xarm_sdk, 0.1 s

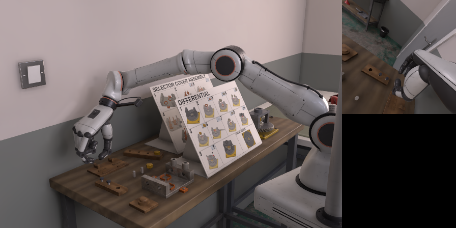R 617 497 938, -3 5 -100, -25 97 6, 9, tips 25 45 154, 25 88 156, 9 61 105, -14 57 94, -30 55 84. Base. Camera -458 970 1457, 77 -57 -29, -60 -80 -2
arm.set_servo_cartesian([616.7, 497.2, 938.2, 176.7, -0.8, -165.7])
arm.set_gripper_position(53)
arm.move_thumb(24.6, 45.0, 154.3)
arm.move_index(24.9, 88.2, 156.3)
arm.move_middle(8.9, 61.5, 105.4)
arm.move_ring(-14.1, 57.4, 93.6)
arm.move_little(-30.1, 55.4, 84.4)
base.move(0.0, 0.0, 0.0)

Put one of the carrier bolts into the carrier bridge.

arm.set_servo_cartesian([618.1, 499.4, 927.8, 176.5, -0.3, -165.8])
arm.set_gripper_position(51)
arm.move_thumb(24.5, 45.0, 154.3)
arm.move_index(25.4, 87.6, 156.0)
arm.move_middle(8.9, 61.5, 105.5)
arm.move_ring(-14.2, 57.5, 93.6)
arm.move_little(-30.4, 55.4, 84.5)
base.move(0.1, 0.0, 0.0)
